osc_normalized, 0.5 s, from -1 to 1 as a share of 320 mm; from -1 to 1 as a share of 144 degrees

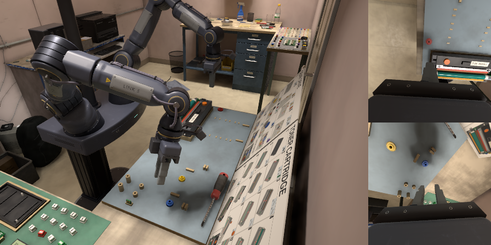R 540 -327 128, -10 -36 -93, 66 -72 21, 26. L 484 272 149, 0 -1 -100, 1 -100 1, 0. Base. Camera 818 -738 636, -36 75 -55, 91 42 -2

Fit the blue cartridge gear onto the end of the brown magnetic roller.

[0.060, 0.012, -0.169, -0.085, 0.143, 0.184, 0.52, 0.045, 0.195, 0.051, 0.000, 0.000, 0.000, 0.99, 0.000, 0.000, 0.000]
